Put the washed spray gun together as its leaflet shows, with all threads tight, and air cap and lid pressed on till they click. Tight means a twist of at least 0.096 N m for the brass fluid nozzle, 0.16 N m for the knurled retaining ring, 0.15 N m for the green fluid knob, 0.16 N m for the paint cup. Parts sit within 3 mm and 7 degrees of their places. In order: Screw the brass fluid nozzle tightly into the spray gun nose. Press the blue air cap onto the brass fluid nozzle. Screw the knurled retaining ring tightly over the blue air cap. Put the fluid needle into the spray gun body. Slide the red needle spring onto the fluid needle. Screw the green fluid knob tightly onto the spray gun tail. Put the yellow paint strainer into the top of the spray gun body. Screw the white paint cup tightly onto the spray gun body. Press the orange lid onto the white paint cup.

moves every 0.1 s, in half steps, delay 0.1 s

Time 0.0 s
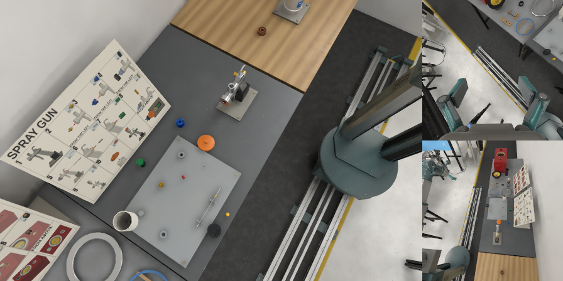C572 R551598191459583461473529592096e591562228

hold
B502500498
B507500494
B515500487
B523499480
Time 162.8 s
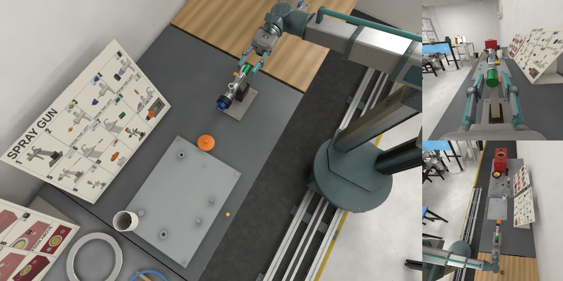C572 R521674363447500415416484552035e570668396

R500500500573500615500
R500500500571500615500
R500500500571500615500
R500500500571500615500
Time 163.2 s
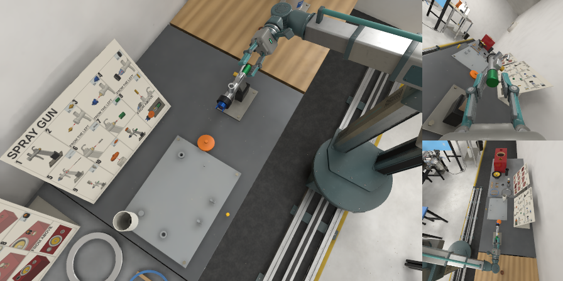C572 R521674363447500415452417530035e570668396

R500500500571500613500
R500500500571500613500
R500500500571500615500
R500500500573500615500
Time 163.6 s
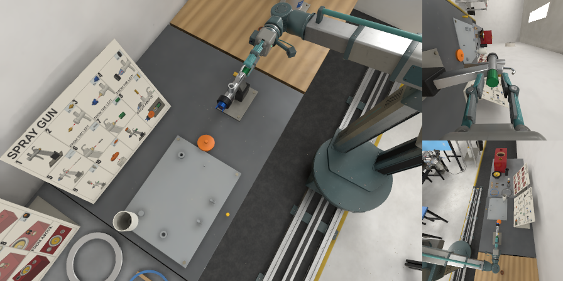C572 R521674363448500415518402489035e570668396

R500500500573500615500
R500500500573500615500
R500500500571500615500
R500500500571500615500
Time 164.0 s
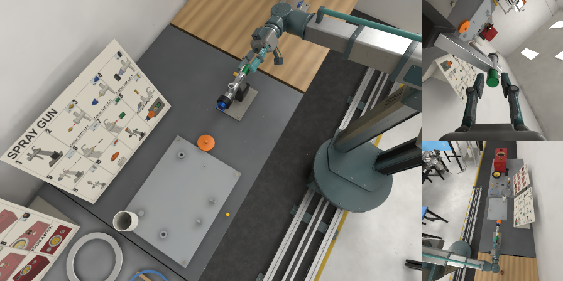C572 R521674363448500415573448455035e570668396

R500500500571500615500
R500500500571500615500
R500500500571500615500
R500500500571500615500
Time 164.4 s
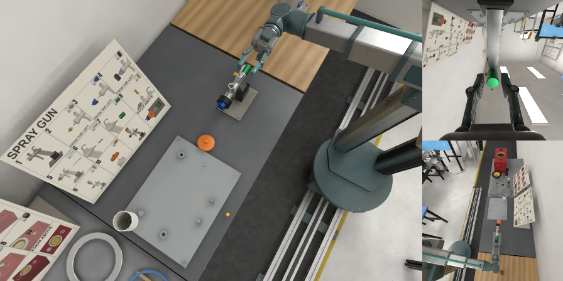C572 R521674363448500415582526450035e570668396

R500500500569502611500
R500500500553502584500
hold
hold
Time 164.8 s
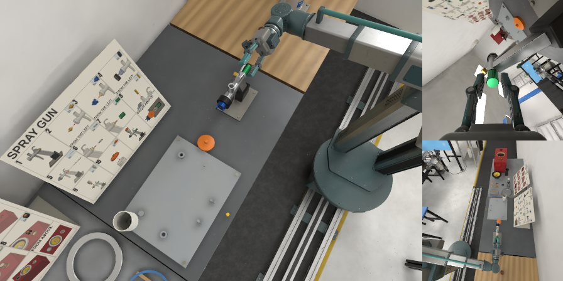C572 R521674363447500415553578467035e570668396

R500500500502500502465
hold
hold
hold
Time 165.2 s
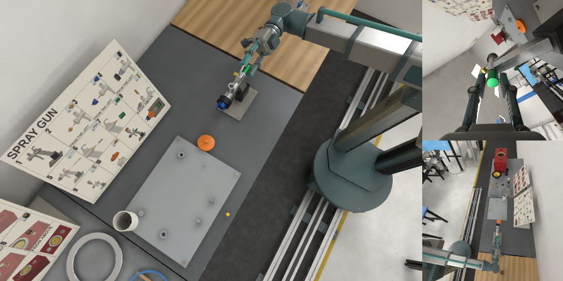C572 R521674363447500415553579467024e570668396

hold
hold
R500500500498500498500
R498500500480500469500
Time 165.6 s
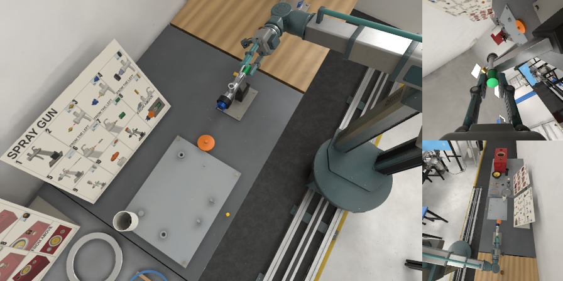C572 R521674363447500415554578467023e570668396

R498500500457500431500
R498500500437500400500
R498500500429500387500
R498500500427500383500
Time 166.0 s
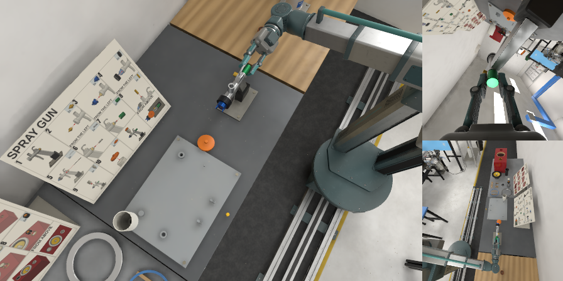C572 R521674363447500415581531450023e570668396

R498500500427500383500
R498500500427500383500
R498500500425500383500
R498500500425500383500
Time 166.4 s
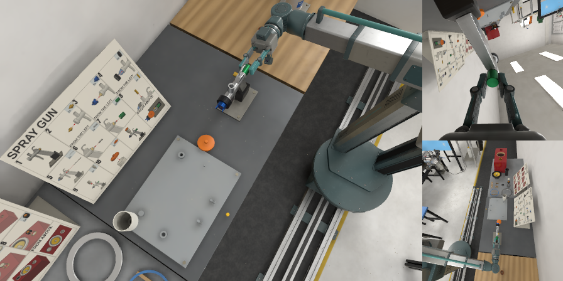C572 R521674363448500415574451454023e570668396

R498500500425500383500
R498500500427500383500
R498500500427500383500
R498500500427500383500
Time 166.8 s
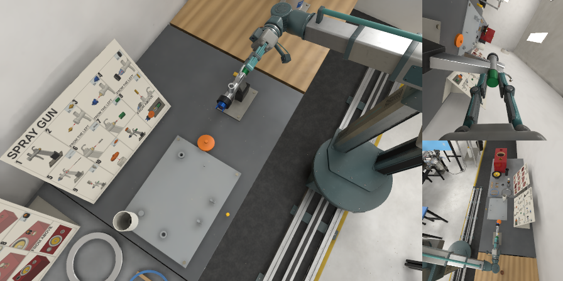C572 R521674363448500415520403488023e570668396

R498500500427500383500
R498500500427500383500
R498500500427500383500
R498500500425500383500
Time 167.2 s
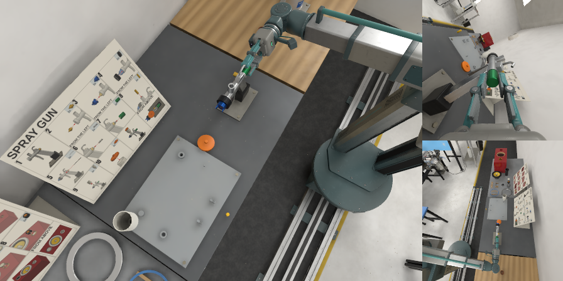C572 R521674363448500415445423533023e570668396

R498500500425500383500
R498500500427500383500
R498500500427500383500
R498500500427500383500
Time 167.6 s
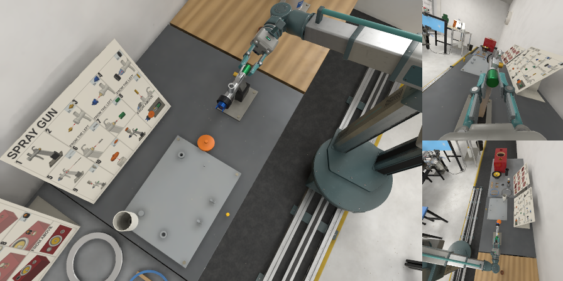C572 R521674363448500415416485552023e570668396

R498500500427500383500
R498500500434500394500
R500500500442500407500
R500500500454502425500
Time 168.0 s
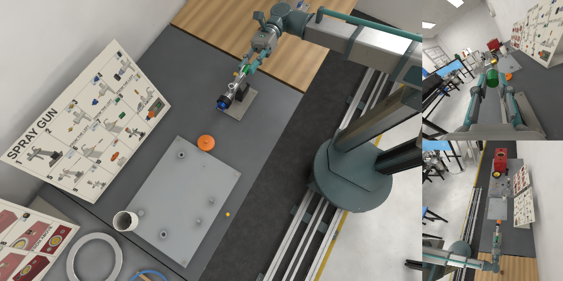C572 R521674363448500415429556543023e569668396

R500500500462500438500
R500500500470500451500
R500502500477500462500
R500500500485500476500
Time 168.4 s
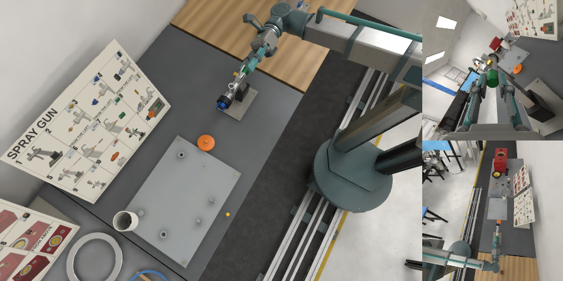C572 R521674363448500415452582530023e570668396

hold
R500500500
hold
hold
R500500500490500484500
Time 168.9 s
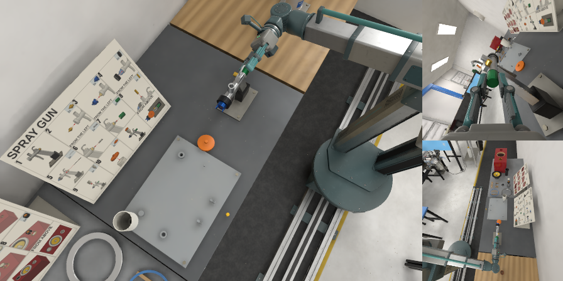C572 R521674363448500415456586527023e570668396

R500500500482500471500
R500500500477500462500
R500500500479500465500
R500500500482500469500
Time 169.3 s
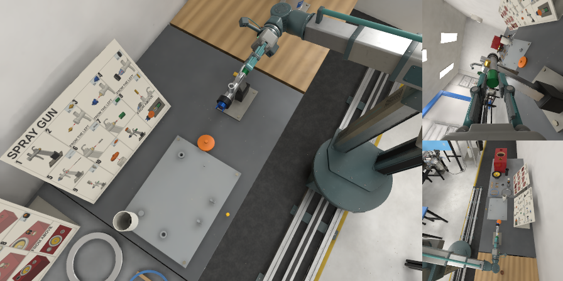C572 R521674362448500415472595517023e570668396

R500500500483500475500
R500500500487500480500
R500500500490500484500
R500500500493500489500
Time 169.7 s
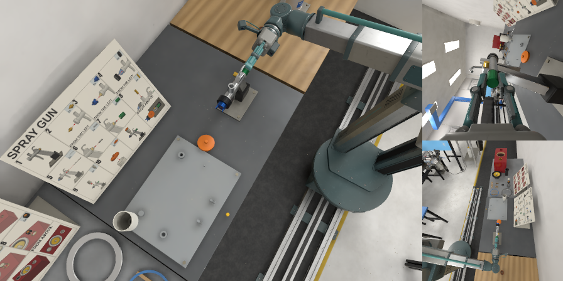C572 R521674363448500415484598510023e570668396

hold
hold
hold
R500500500500500500514
R500500500500500500512
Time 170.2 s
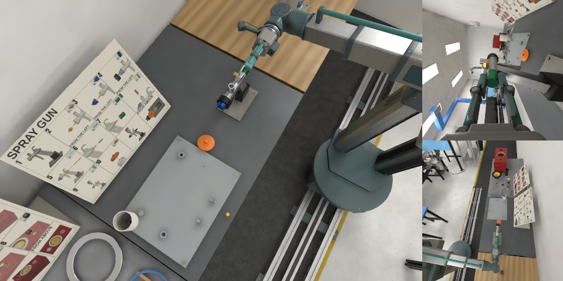C572 R521674363448500415486599508023e570668396

hold
hold
hold
hold
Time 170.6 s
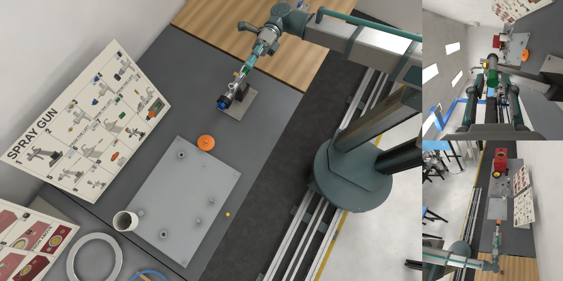C572 R521674363448500415486599508035e570668396

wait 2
R505500505
R511500512502500500500
R520500519508498503500
R529502522515494508503
R542502516530488514503
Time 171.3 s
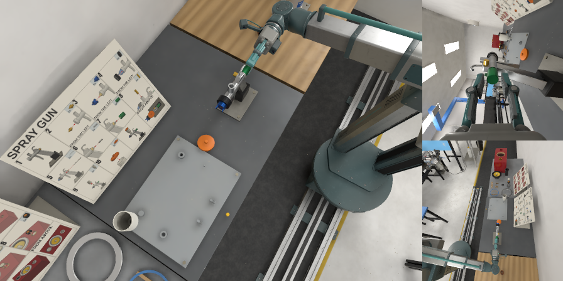C572 R523674365449502414485598512035e572667399

R552504503543482522495
R555502481556474530500
R554504461564468535490
R547506438565464539500
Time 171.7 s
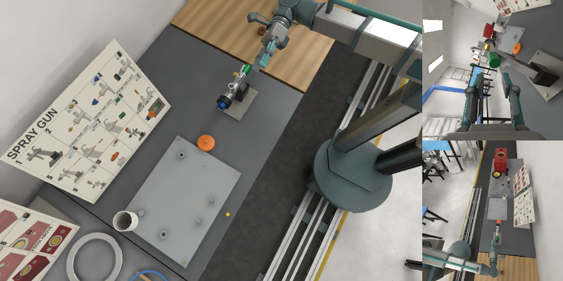C572 R533675363458521412466587537032e575658398

R539506421565460541493
R530506403563456543500
R521508392561454543500
R514508383556452544500
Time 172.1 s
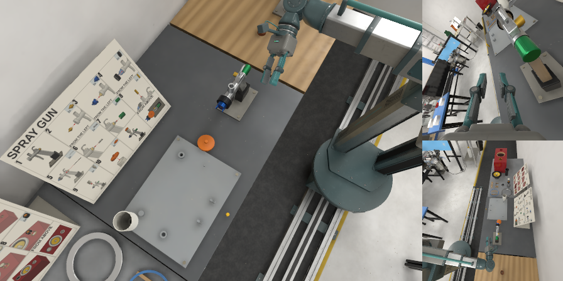C572 R538676348472546416436556552025e575647382

R509510376554450544500
R502510371555448542500
R498510370555448540503
R491510374557450538500
